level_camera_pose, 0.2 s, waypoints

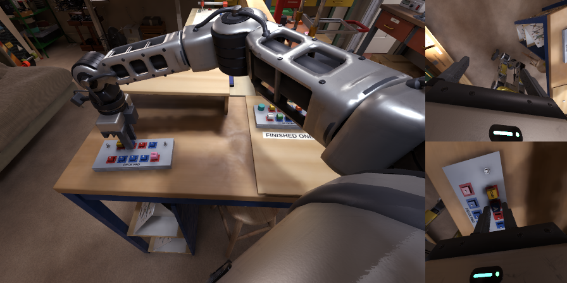R -236 390 347, 0 100 1, -5 -1 100, 26. L -422 120 -64, 0 100 0, 62 0 78, 110. Base. Head -34 49. Camera 436, 0 75 66, 100 0 0
R441598337500600501495499600026 L394530234500600500562500578110 B500500500 E500500

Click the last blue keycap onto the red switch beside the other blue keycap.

R443592337500600501495499600031
